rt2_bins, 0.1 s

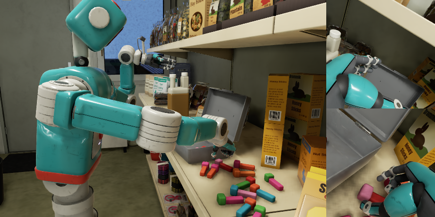R 448 59 39, -15 38 -91, 88 47 5, 22, tips 10 9 82, 10 53 83, 4 29 49, -7 27 43, -15 25 39. L 291 277 324, 80 -57 -19, -56 -82 10, 63, tips 10 8 81, 14 -69 82, 3 -70 83, -8 -70 80, -19 -69 68. Camera 282 -655 340, -1 98 -21, 100 1 0

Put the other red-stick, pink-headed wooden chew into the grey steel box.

0 128 129 123 128 128 128 197 128 133 127 128 123 127 128 128 128 128 128 128 128 128 128 128 128 128 128 128 128 0 128 128 128 128 128 128 128 128 128 128 128 128 128 128 128
